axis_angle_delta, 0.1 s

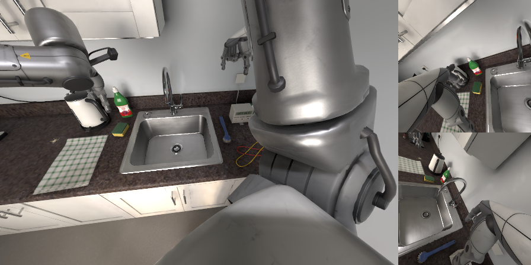R 452 -508 415, -6 -7 -100, 99 8 -7, 59, tips 10 0 134, 16 102 136, 6 47 80, -11 43 71. L 655 -55 354, 0 0 -100, -100 0 0, 104, tips 9 10 133, 25 -112 135, 6 -113 135, -11 -113 131. Base. Camera 117 -52 623, 53 -44 -73, -64 -77 0

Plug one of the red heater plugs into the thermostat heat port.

right position: -0.8 -1.7 -2.6; rotation: -0.54 0.46 0.71 9.2; gripper: 4.7; thumb: 0.2 1.0 -0.2; index: 0.0 -0.7 -0.1; middle: 0.0 -0.1 0.1; ring: 0.0 0.0 0.0
left position: 0.0 0.0 0.0; rotation: -0.16 0.98 0.10 0.1
base: 0.0 0.0 0.0
